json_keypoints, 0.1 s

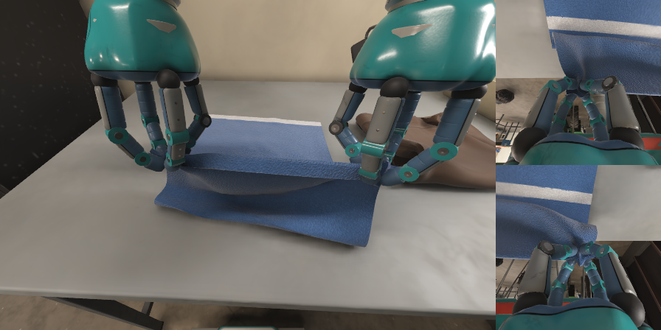R 290 -127 918, -29 2 -96, -71 -68 20, 9, tips 0 -12 118, 10 0 122, 0 11 123, -9 0 123. L 307 85 919, -29 2 -96, 64 -74 -21, 9, tips 0 12 119, 10 0 123, 0 -10 122, -8 0 123. Base. Head 0 43. Camera 160 0 1046, 73 0 -68, 0 -100 0
{"right": {"points": [324.6, -128.9, 1033.4, 300.1, -117.3, 915.6, 279.7, -136.8, 921.4], "thumb": [0.0, -11.7, 118.2], "index": [10.4, 0.0, 122.3], "middle": [0.0, 10.5, 122.6], "ring": [-8.7, 0.0, 122.6]}, "left": {"points": [341.7, 82.3, 1034.4, 316.4, 73.7, 916.5, 298.0, 95.4, 922.5], "thumb": [0.0, 12.2, 119.1], "index": [9.7, 0.0, 122.6], "middle": [0.0, -10.2, 122.3], "ring": [-8.0, 0.0, 122.7]}, "base": [0.0, 0.0, 0.000], "head": [0.000, 0.750]}

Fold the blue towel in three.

{"right": {"points": [327.5, -128.9, 1029.7, 298.9, -120.3, 913.1, 284.7, -133.8, 917.3], "thumb": [0.0, 1.4, 109.8], "index": [-22.9, 0.0, 95.0], "middle": [0.0, -22.7, 94.6], "ring": [25.0, 0.0, 93.8]}, "left": {"points": [344.8, 83.1, 1030.6, 315.2, 78.3, 914.0, 302.5, 93.2, 918.3], "thumb": [0.0, -3.5, 109.3], "index": [-22.5, 0.0, 95.2], "middle": [0.0, 22.7, 95.2], "ring": [25.5, 0.0, 93.7]}, "base": [0.1, 0.0, 0.000]}
